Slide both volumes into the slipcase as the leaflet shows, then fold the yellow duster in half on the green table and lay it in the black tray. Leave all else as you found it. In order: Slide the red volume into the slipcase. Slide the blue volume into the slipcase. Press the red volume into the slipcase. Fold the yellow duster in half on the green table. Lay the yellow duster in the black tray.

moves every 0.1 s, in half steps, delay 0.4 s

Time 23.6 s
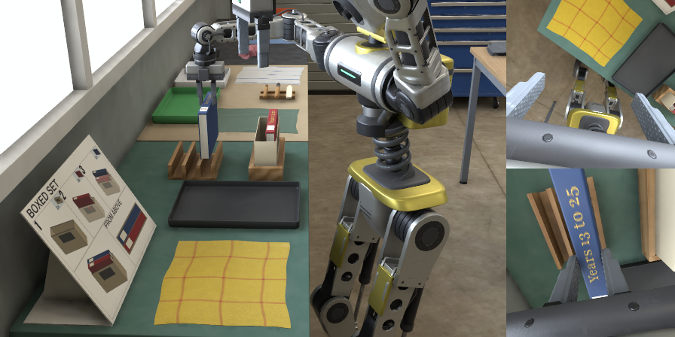C524 R459649723500600500600500493028e528598746 L497578567500600500467500595110e560539535

R585450495
R598474494e579488515
R604488495503500500500e601474513
R604496495e609460503
R597498493503500497500e608452493
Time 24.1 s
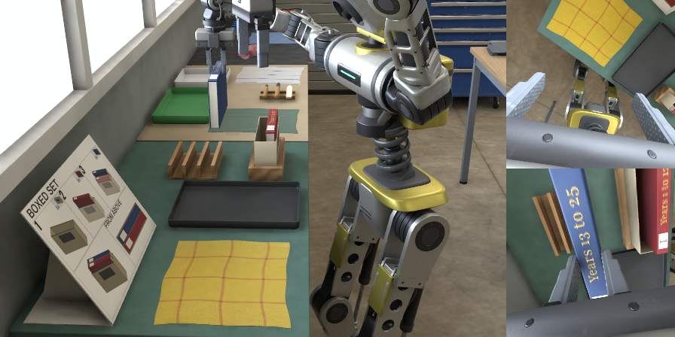C524 R470626722500600502600500493028e531598747 L497578567500600500467500595110e560540535

R572502493e588456487
R545506496501500499500e560466486
R520504498
hold
hold
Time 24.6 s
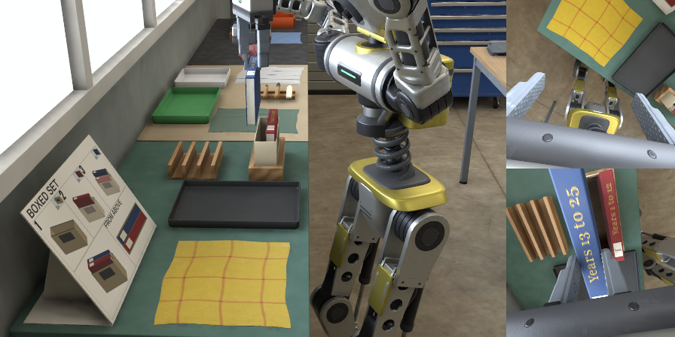C524 R497624720500600504600500493028e557591748 L497578567500600500467500595110e560539535

hold
R500516500501500501500
R500534500501498501500
R503538497
R506534495
R505530493
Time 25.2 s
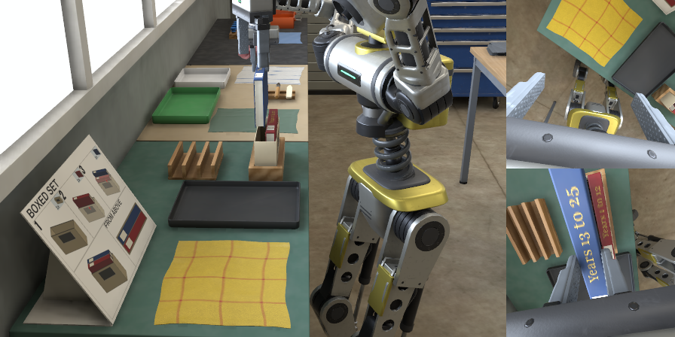C524 R501626720501600504600500493028e565586746 L497578567500600500467500595110e560539535

R502528493
R500532500496500501500
R501538507493500501500
R501552507494500500500
R500566503
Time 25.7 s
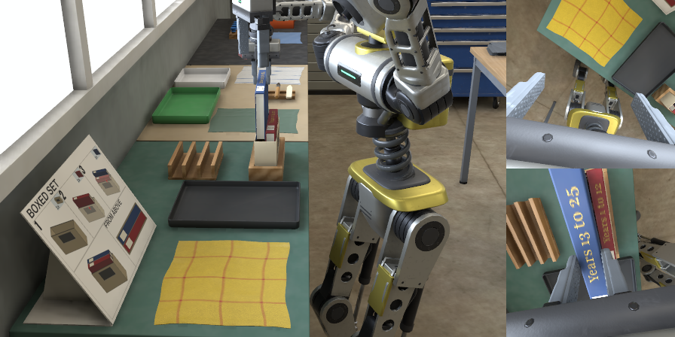C524 R502636719500600504600500494028e568587745 L497578567500600500467500595110e560540535

R500574500e487506504
R500572500e483508505
R500556500e481504503
R500536500e486502502
R500514500e496500501
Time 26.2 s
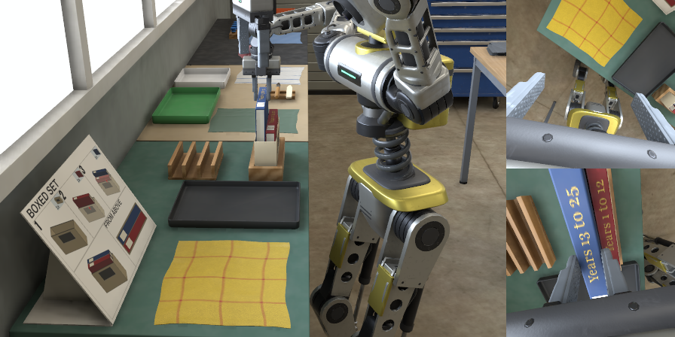C524 R501651720499600501600501494028e569587745 L497578567500600500467500595110e560540535

R501500499e500502500
hold
hold
R500504500500500500510 L500500500500500500460
L500500500500500500460
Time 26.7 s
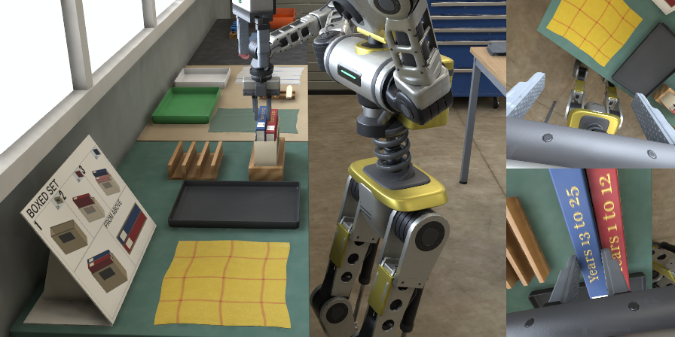C524 R501665720500600501600500494028e565588746 L497578567500600500467500595110e560540535

L500500500500500500460
L500500500500500500468
hold
hold
R500498500 L500502503
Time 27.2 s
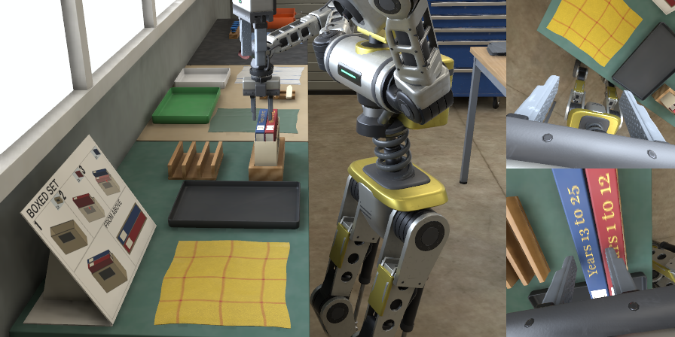C524 R501664720500600501600500494038e565588746 L497578567500600500467500595070e560539535

R500478500 L501514507500502500500
R497452497 L504532510500504500500
R491434478501492501500 L508552512500506500500
R481434455503482503500 L509566516500506500500
R472462434504472504500 L508574520500508500500
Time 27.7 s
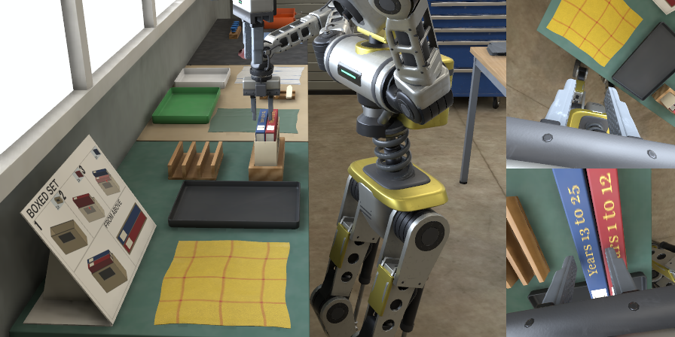C524 R501664720500600500600500494038e565588746 L497579567500600500468500595038e560539535

R465492418507466505500 L509576522500508500500e485524478
R461504411508464506500 L510576523500508500500e482522481
R461506411507464507500 L509576522501508499500e483516491
R461506411505464506500 L509576522500508500500e483512496
R461506411505464506500 L512578522500508500500e479512498
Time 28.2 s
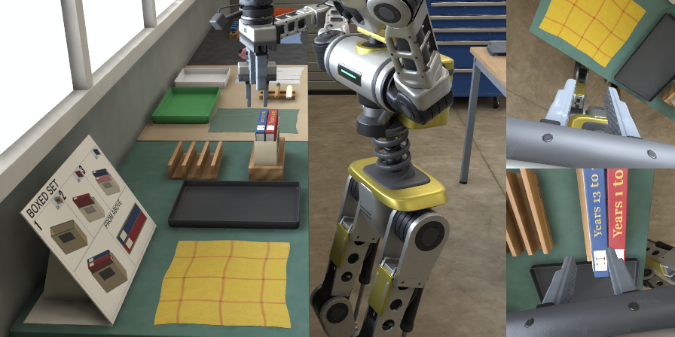C524 R496650709497600503600503509038e560588747 L499596572500600500474500596038e559542531

R461508411505464506500 L510578520500510500500e477512499
R461510411505464506500 L510576520500510500500e473514503
R461510411505464506500 L510576523500508500500e471514507
R462512408507464507500 L510576523503508500500e468514510
R460518406507462507500 L510576520503508500500
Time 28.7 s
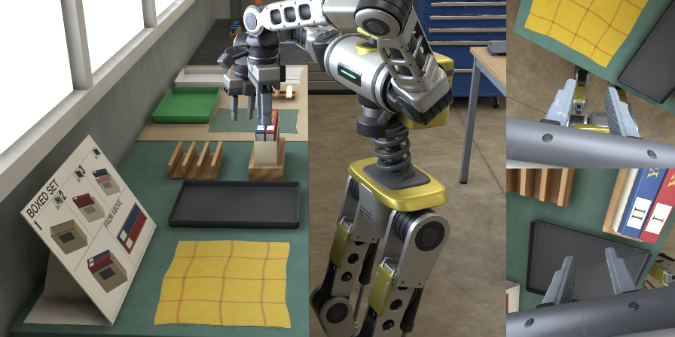C524 R485652684489599508590506543038e527598746 L502617578500600500481500598038e554547529

R460522403505462506500 L510576520500508500500
R462528405505464506500e433524409 L510578523500508500500
R460530406505466506500 L510576523500508500500
R460534406505466506500 L510576520500508500500e458520531
R462540408505466506500 L510576520500508500500
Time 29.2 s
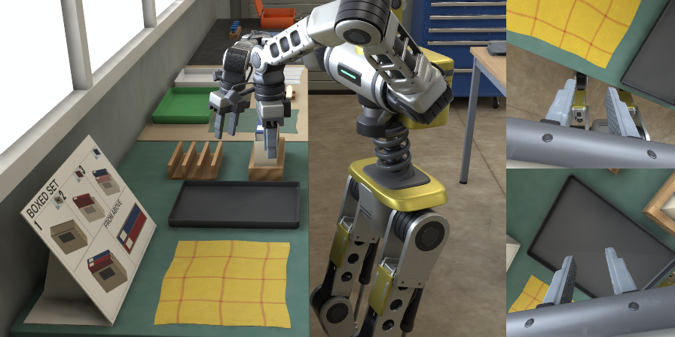C524 R474656659481598509569507572038e497610727 L505638583500600500489500599038e545551531

R463546409505468506500 L509576522501508501500
R463552412504470504500 L509576522501508501500
R464556413503472506500 L510576520500508500500
R464556413503472506500 L510576520500508500500
R464556416504472504500 L510572520500508500500e460562518
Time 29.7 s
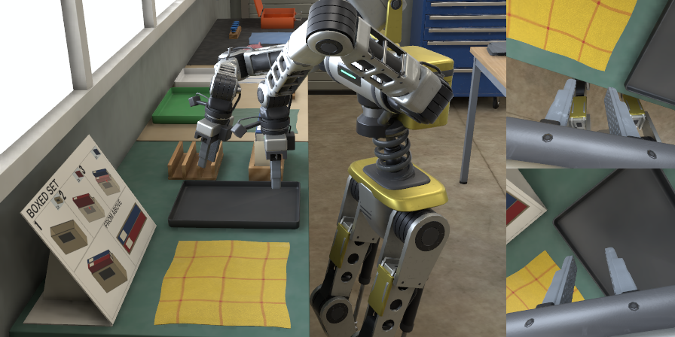C524 R463665633474596508542504591038e482617703 L508660590500600500497500600038e533557539

R465552421504474504500 L509564519500508500500e466574496
R473542435501480504500 L505548514501506501500e478566488
R482530457500486503500 L504532510e488550487
R490516480500492503500 L503516506e495526491
Le499508499
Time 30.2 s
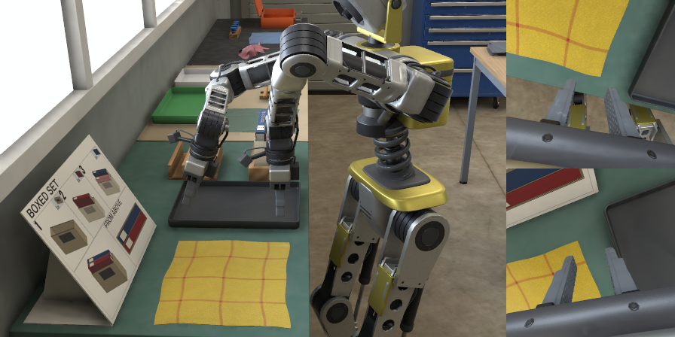C524 R452681610468595505517501599038e478622681 L511681595501600500505500600038e521570548

hold
hold
R499510501 L500508500499502493500
R499520501 L503518500498502483500
R499532501 L503530500498500474500
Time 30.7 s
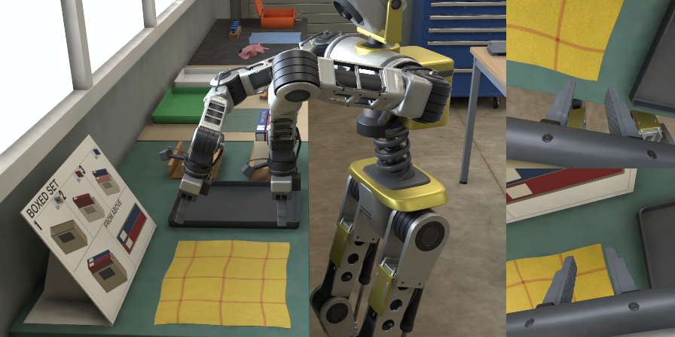C524 R449686601466594503507500600038e478625671 L512687597500600500507500600038e517581546

R499538501 L504536499499500469500
R499544501 L506540500499500466500
R499546501 L507542502499500469500
R500546500 L504544502498500480500
R500542500 L501542501499500490500
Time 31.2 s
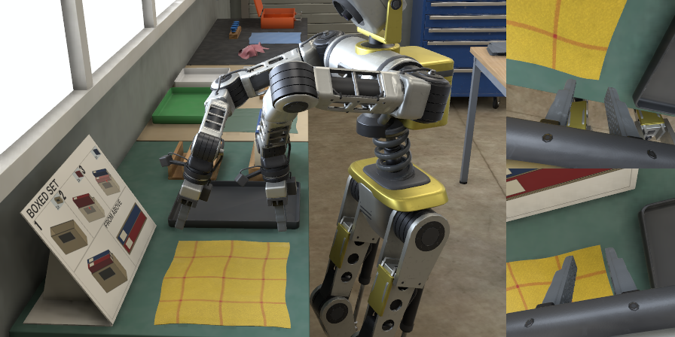C524 R449691602466594503508500600038e479626671 L513692597515599499507500600038e516587546

R500530500 L500532500e501538499
R500520500 L500520500e505528490
R500510500 L500510500e503514494
Le503508494
hold
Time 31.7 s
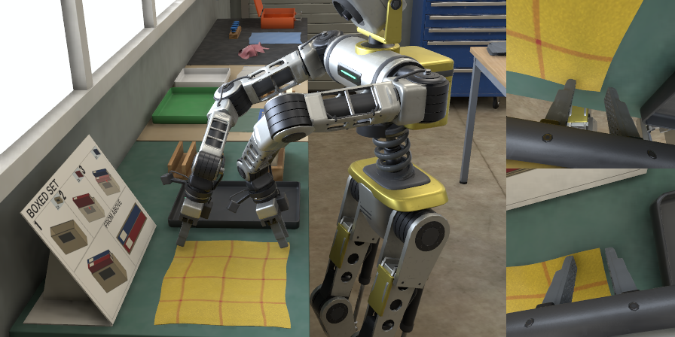C524 R448703602466594503508500600038e481632669 L514703597535594497508500600038e514603548

hold
R501508501501500499463 L500508500503500500462
hold
hold
R500508506501500499500
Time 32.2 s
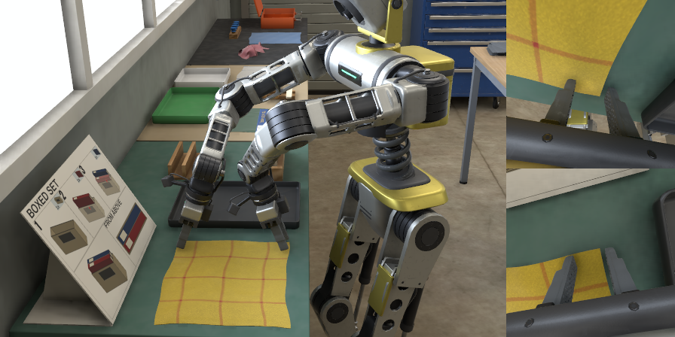C524 R448704602465594502508501600038e482632669 L514704597534594497507501600038e514607547

L503508506
L503508506503500500500
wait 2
R501486518 L502486520
R501462531 L503462533
R501434543501500499500 L501436545503500500500
